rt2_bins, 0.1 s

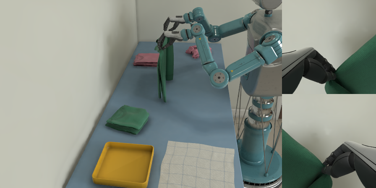R 631 -127 357, 56 1 -83, 83 1 56, 0, tips 15 37 125, 22 51 126, 4 50 127. L 629 145 356, 55 1 -83, -83 -1 -55, 0, tips 15 -38 125, 22 -51 126, 5 -50 126. Base. Camera 441 1649 966, 18 -84 -52, -98 -18 -4

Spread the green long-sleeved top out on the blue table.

0 118 128 122 127 132 128 255 128 128 128 128 128 128 128 128 128 117 128 121 128 130 128 255 128 128 128 128 128 128 128 128 128 128 128 128
